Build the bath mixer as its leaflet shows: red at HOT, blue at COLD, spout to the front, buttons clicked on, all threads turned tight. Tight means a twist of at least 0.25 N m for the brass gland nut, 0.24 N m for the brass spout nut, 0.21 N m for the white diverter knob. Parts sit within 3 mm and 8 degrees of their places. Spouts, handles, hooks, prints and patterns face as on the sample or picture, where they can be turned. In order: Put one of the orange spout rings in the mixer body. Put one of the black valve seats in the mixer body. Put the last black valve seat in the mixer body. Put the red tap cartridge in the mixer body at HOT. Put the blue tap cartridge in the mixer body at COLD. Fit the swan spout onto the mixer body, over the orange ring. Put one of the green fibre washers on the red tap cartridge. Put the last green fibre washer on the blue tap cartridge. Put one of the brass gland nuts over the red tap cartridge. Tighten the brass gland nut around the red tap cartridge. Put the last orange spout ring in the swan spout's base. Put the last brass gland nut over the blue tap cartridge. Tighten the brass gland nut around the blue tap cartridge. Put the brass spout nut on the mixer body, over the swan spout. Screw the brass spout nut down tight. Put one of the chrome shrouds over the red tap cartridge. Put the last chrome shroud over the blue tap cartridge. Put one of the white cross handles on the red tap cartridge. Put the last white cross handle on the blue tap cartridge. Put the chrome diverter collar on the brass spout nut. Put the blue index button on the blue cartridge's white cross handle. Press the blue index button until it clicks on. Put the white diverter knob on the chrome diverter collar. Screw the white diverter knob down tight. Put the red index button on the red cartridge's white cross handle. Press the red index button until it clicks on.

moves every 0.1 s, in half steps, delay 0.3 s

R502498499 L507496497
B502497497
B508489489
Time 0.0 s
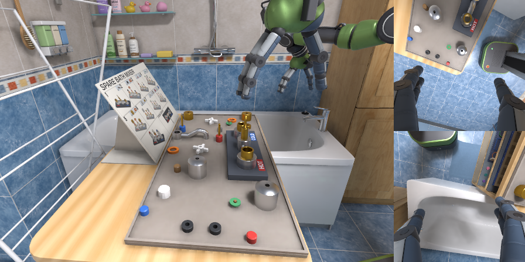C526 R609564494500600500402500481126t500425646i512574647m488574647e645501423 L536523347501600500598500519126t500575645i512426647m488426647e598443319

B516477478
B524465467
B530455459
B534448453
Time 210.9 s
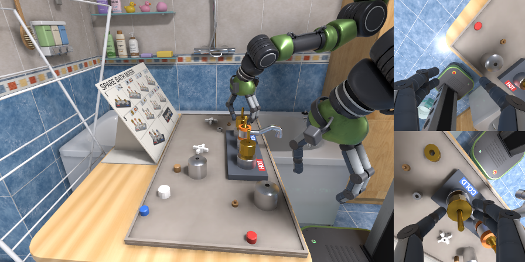C526 R538574435506600497584493446049t500466646i512532647m488532646e632498447 L554564334500600500448500586074t500546645i512455646m488455647e646501344

hold
hold
hold
hold
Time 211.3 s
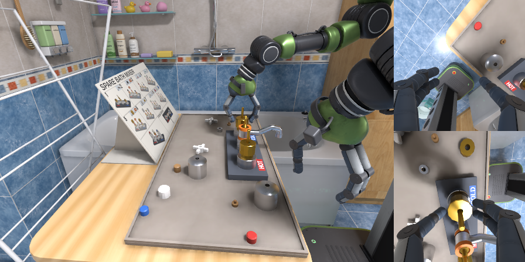C526 R537574435505600500600495494049t500466646i512532647m488532646e635499449 L554564334500600500448500586074t500546645i512455646m488455647e646501344

hold
hold
hold
R503500501
R504502500
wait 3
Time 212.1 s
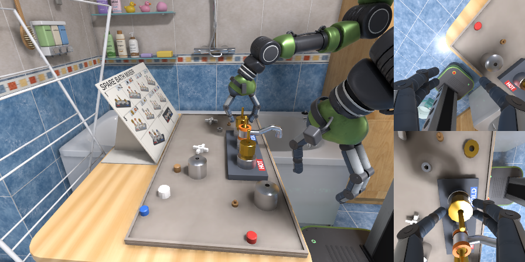C526 R537574435505600500600495496049t500466646i512532647m488532646e635499449 L554564334500600500448500586074t500546645i512455646m488455647e646501344

hold
R503498501500510500500t500505500i500495500m500495500
R501498502500522500500
R501498502500546500500t500505500i500495500
R503498501500572500500t500505500i500495500m500496500
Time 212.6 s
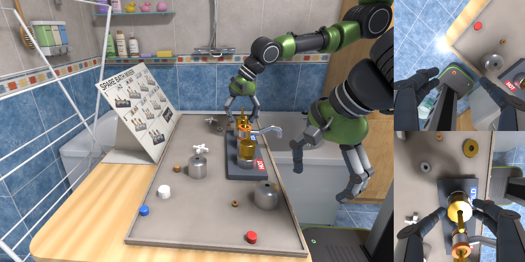C526 R537574435505600500600495496048t500467646i512532647m488532646e635499449 L554564334500600500448500586074t500546645i512455646m488455647e646501344

R503498501500606500500t500505498i500496499
R503498501500636500500t500516495i500489497m500489497
R501498502501656502500t500525490i500483494m500483494
R503498501503666501500t500527489i500482494m500482494
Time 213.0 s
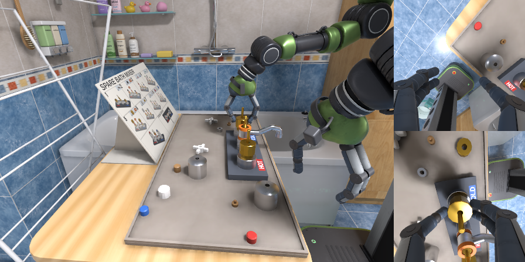C526 R538574435505600498596494472039t500471646i512527647m488528646e634499448 L554564334500600500448500586074t500546645i512455646m488455647e646501344

R503496501503670501500t500527490i500481494m500481494
R503496501504670500500
R503496501504670500500
R503496501504670499500
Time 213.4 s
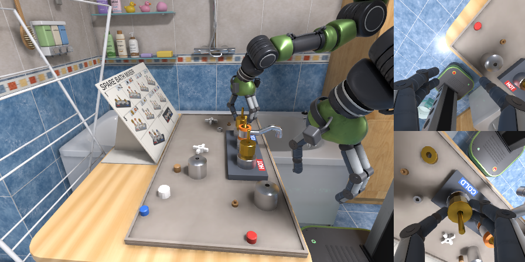C526 R538575435503600494548493413036t500473644i512525646m488526646e624496444 L554564334500600500448500586074t500546645i512455646m488455647e646501344

R503496501502670499500
R503496501501668497500
R503496501501650497500
R503496501501630497500
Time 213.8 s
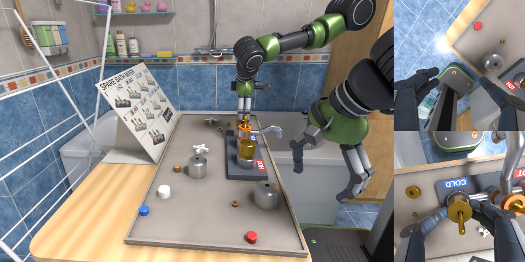C526 R538575435497600495463494407036t500473644i512525646m488526646e611490442 L554564334500600500448500586074t500546645i512455646m488455647e646501344

R503496501499612498500
R503496501499602498500
R503496501497600499500
R503496501497596499500
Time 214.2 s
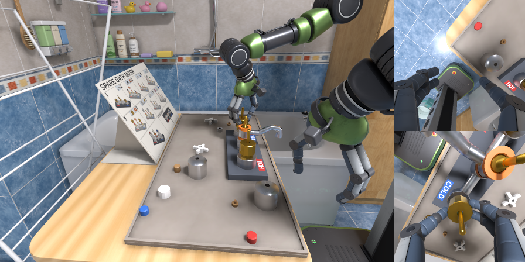C526 R538575435494600499409494459036t500473644i512525646m488526646e604487443 L554564334500600500448500586074t500546645i512455646m488455647e646501344

R503496501497580499500
R503498501500492500500
hold
hold
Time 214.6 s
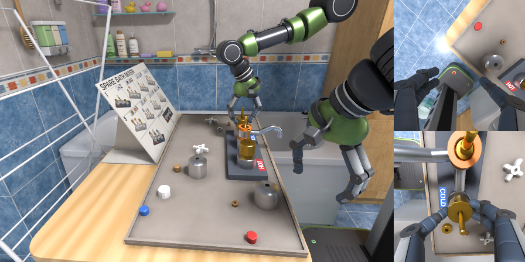C526 R538575435494600501401494508036t500473644i512525646m488526646e604487446 L554564334500600500448500586074t500546645i512455646m488455647e646501344

hold
hold
R503496501497510499500
R501494502495524498500
